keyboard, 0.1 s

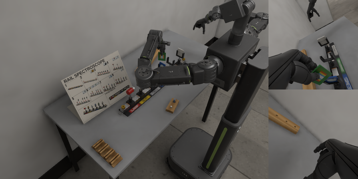R 493 903 1543, 0 100 0, -73 0 68, 52, tips 13 -4 105, 12 83 105, 6 36 62, -8 34 55, -18 33 50. L 176 868 1198, 7 99 -8, -35 -5 -94, 0, tips 13 -34 104, 20 -46 105, 6 -45 106, -8 -35 48, -18 -35 43. Base. Camera 1113, 0 71 71, 100 1 0

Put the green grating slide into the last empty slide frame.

L> d15 f5 w16 e4 l1
